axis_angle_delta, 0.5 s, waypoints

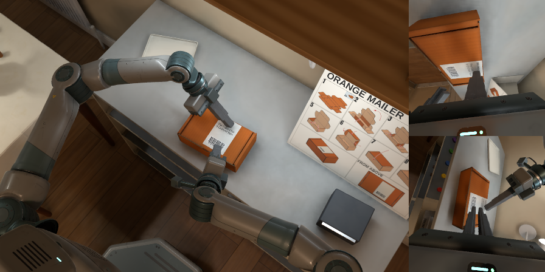R 570 -35 117, 67 40 -63, 67 5 74, 8. L 676 -4 89, 4 -58 -82, 100 7 0, 0. Base. Camera 264 -349 1263, 26 30 -92, 60 -80 -9

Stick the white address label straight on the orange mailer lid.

right position: 1.3 -8.5 3.5; rotation: 0.04 1.00 0.08 12.1; gripper: 4.6
left position: -3.7 -0.3 -0.5; rotation: 0.97 0.14 -0.21 0.2
base: 0.0 0.0 0.0
